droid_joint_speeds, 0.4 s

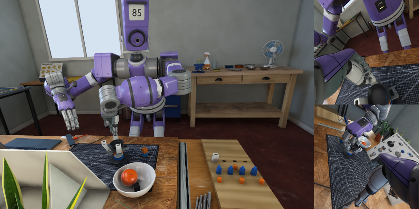R joints 41 61 6 129 81 -83 -9, 416 -258 171, 0 -1 -100, 70 71 -1, 96, tips 15 -12 123, 21 106 124, 4 106 125, -13 107 122. L joints 116 14 -93 81 124 -82 -86, 420 -59 129, -2 -1 -100, 86 50 -2, 13, tips 15 -32 124, 24 -59 126, 6 -61 125, -10 -43 55. Torso joints 360. Base. Camera 1081 223 479, -94 -11 -32, -11 99 -4

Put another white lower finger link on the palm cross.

[0.00, 0.00, 0.00, 0.00, 0.00, 0.00, 0.00, 0.00, 0.000, 0.000, 0.000, 0.000, 0.000, 0.000, 0.000, 0.000, 0.000, 0.000, 0.000, 0.000, -0.05, 0.00, -0.01, -0.02, -0.03, 0.03, -0.01, 1.00, 0.000, 0.000, 0.000, 0.000, 0.000, 0.000, 0.000, 0.000, 0.000, 0.000, 0.000, 0.000, 0.000, 0.000, 0.000, 0.000]
